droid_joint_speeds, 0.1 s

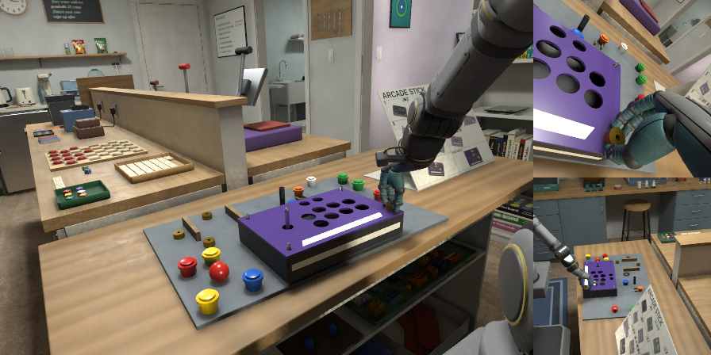R joints 51 0 18 128 11 15 -15, 409 -202 80, 0 0 -100, 88 -47 0, 18, tips 12 24 104, 21 54 105, 5 55 105. Torso joints 447. Base. Camera -5 317 358, 82 -47 -31, -51 -86 -6

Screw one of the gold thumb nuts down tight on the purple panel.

[-0.13, 0.03, 0.20, -0.05, -2.05, 0.50, 2.99, 0.97, 0.000, 0.000, 0.000, 0.000, 0.000, 0.000, 0.000, 0.000, 0.000, 0.000, 0.000, 0.000, 0.00]
